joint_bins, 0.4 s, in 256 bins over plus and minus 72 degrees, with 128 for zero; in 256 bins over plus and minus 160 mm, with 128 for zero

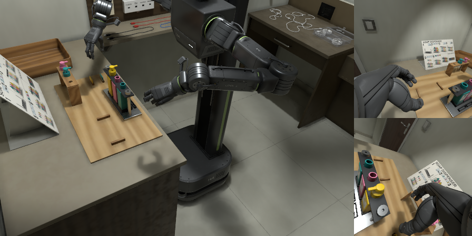R joints 118 56 -120 119 78 -46 38, 499 -161 1018, 0 0 -100, 85 52 0, 62, tips 13 2 104, 20 77 105, 5 77 105, -8 33 54, -18 33 48. L joints 123 97 -118 122 106 -45 34, 440 296 1060, 0 -65 -76, -100 -1 0, 36, tips 12 -15 104, 20 -63 106, 5 -63 106, -9 -34 56, -18 -33 50. Torso joints 718. Base. Camera 818 1045 1698, -41 -63 -66, -86 51 4

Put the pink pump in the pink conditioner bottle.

110 124 141 86 175 125 46 198 128 128 128 128 128 128 128 128 128 127 129 128 128 128 129 128 128 128 128 128 128 128 113 128 128 128 128 128 128 128 128 128 128 128 128 128 128 128 128 128 128 128
